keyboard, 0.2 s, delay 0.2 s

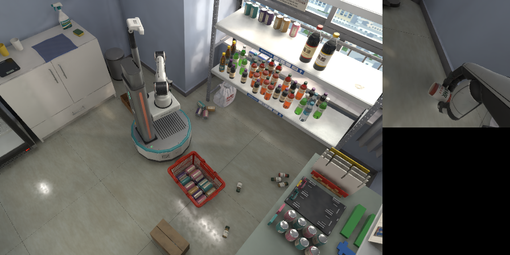R -282 2145 2122, 10 99 -12, 10 11 99, 36, tips 21 38 176, 34 95 178, 8 95 177, -15 61 79, -31 59 72. Base. Camera 2333, 0 81 59, 100 -1 0

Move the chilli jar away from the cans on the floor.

> a1 f3 x15
